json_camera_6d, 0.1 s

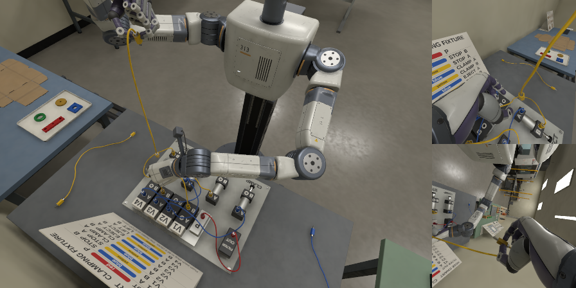R -173 -230 494, 12 99 2, 98 -12 13, 2, tips 18 34 106, 18 58 108, 6 45 63, -11 44 55, -22 42 51. L -195 75 781, -24 -2 97, 90 -37 22, 21, tips 15 -22 124, 15 -72 126, 7 -44 74, -10 -41 66, -21 -39 59. Base. Camera 897, 3 -57 -82
{"right": {"position": [-0.173, -0.230, 0.494], "rotation": [-0.131, -0.002, 0.991, 0.984, -0.124, 0.130], "gripper": 0.002, "thumb": [0.018, 0.034, 0.106], "index": [0.018, 0.058, 0.108], "middle": [0.006, 0.045, 0.063], "ring": [-0.011, 0.044, 0.055], "little": [-0.022, 0.042, 0.051]}, "left": {"position": [-0.195, 0.075, 0.781], "rotation": [-0.353, -0.930, -0.105, 0.903, -0.368, 0.220], "gripper": 0.021, "thumb": [0.015, -0.022, 0.124], "index": [0.015, -0.072, 0.126], "middle": [0.007, -0.044, 0.074], "ring": [-0.010, -0.041, 0.066], "little": [-0.021, -0.039, 0.059]}, "base": [0.000, 0.000, 0.000]}

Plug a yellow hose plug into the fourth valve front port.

{"right": {"position": [-0.173, -0.230, 0.494], "rotation": [-0.131, -0.002, 0.991, 0.984, -0.124, 0.130], "gripper": 0.000, "thumb": [0.018, 0.044, 0.100], "index": [0.020, 0.047, 0.102], "middle": [0.006, 0.045, 0.063], "ring": [-0.010, 0.043, 0.056], "little": [-0.022, 0.042, 0.051]}, "left": {"position": [-0.195, 0.075, 0.781], "rotation": [-0.353, -0.930, -0.105, 0.903, -0.368, 0.221], "gripper": 0.021, "thumb": [0.014, -0.022, 0.124], "index": [0.015, -0.072, 0.126], "middle": [0.007, -0.044, 0.074], "ring": [-0.010, -0.041, 0.066], "little": [-0.022, -0.039, 0.059]}, "base": [0.000, 0.000, 0.000]}
